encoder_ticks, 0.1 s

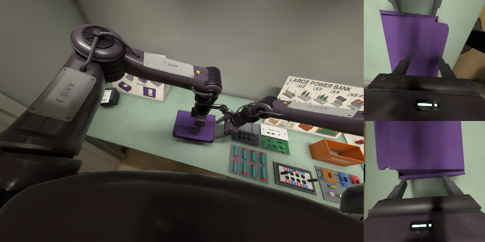R joints 88 53 -122 98 -35 13 50, 467 -168 72, 4 48 -88, 100 -8 0, 90. L joints 99 1 -113 86 -67 10 81, 443 -50 154, 0 0 -100, -100 8 0, 70. Torso joints 822. Base. Head 6 58. Camera 122 5 698, 52 5 -85, 10 -100 0
3044,2647,663,3160,1652,2198,2617,90,3177,2054,757,3032,1282,2164,2975,70,822,0,0,2048,2112,2713

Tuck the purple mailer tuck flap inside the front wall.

3039,2639,660,3153,1651,2191,2619,90,3177,2053,756,3032,1283,2161,2976,70,821,0,0,2048,2111,2713
